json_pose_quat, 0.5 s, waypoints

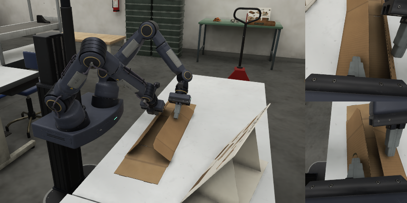R 406 95 74, -5 64 -76, 100 7 -1, 0. L 502 132 57, 5 -64 -76, -100 -8 0, 0. Base. Camera 879 -1022 684, -37 83 -41, 91 41 1
{"right": {"position": [0.406, 0.095, 0.074], "rotation": [0.254, -0.641, -0.686, -0.232], "gripper": 0.000}, "left": {"position": [0.502, 0.132, 0.057], "rotation": [0.232, 0.689, -0.638, 0.254], "gripper": 0.000}, "base": [0.000, 0.000, 0.000]}

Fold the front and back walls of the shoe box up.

{"right": {"position": [0.428, 0.095, 0.044], "rotation": [0.249, -0.645, -0.683, -0.237]}, "left": {"position": [0.500, 0.132, 0.055], "rotation": [0.233, 0.689, -0.639, 0.250]}}
